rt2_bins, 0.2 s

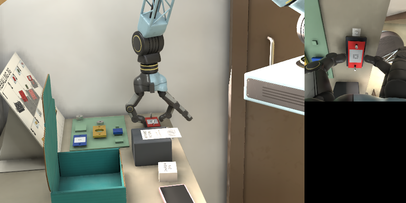R 532 274 33, -1 -1 -100, -57 -82 2, 46, tips 0 -36 158, 30 121 160, 0 34 160, -30 124 157. Camera -705 1350 642, 72 -62 -31, -66 -75 -3

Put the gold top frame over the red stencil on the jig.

0 128 128 134 128 128 128 177 128 128 128 128 128 128 128 128 128 128 128 128
